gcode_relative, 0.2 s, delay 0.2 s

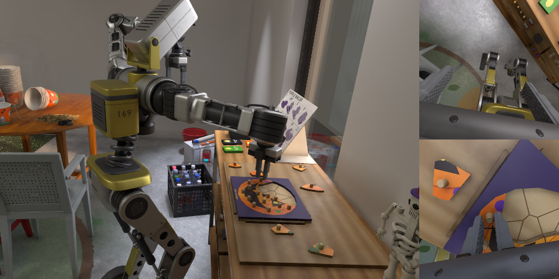R 352 -328 52, 0 0 -100, 22 -97 0, 18. L 288 184 310, 0 0 -100, 0 -100 0, 110. Base. Camera -435 -988 549, 59 73 -34, 79 -61 6

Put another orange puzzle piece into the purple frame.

T1 G91 G1 X3.9 Y30.3 Z1.0 A0.0 B-0.1 C12.4 S17.6
